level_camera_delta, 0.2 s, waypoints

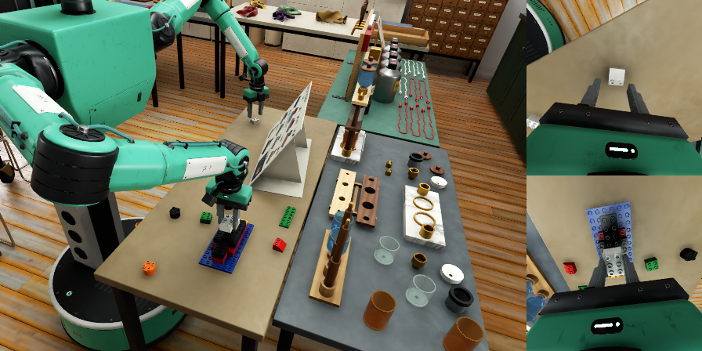R -44 657 677, 0 100 0, -96 0 27, 30. L 17 705 1437, 0 100 -1, 79 0 61, 50. Base. Camera 1475, 5 59 81, 100 -8 0

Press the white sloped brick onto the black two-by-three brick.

R500500500500500500470 L501510508500493500500 B500500500
